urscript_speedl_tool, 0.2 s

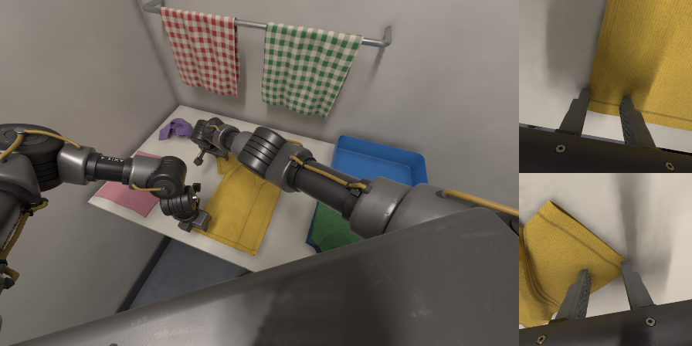R -167 663 535, 11 95 29, -94 0 35, 38. L -212 665 223, 0 100 0, 94 0 -35, 37. Base. Head -15 56. Camera 680, 0 83 56, 100 0 0

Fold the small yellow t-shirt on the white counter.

speedl(in_tool([0.002, 0.000, 0.013, 0.00, 0.00, 0.00]), a=5) # right
rq_move(167) # right
speedl(in_tool([0.000, 0.001, 0.012, 0.00, 0.00, 0.00]), a=5) # left
rq_move(169) # left
set_base([0.000, 0.000, 0.00])
set_head([0.00, 0.00])
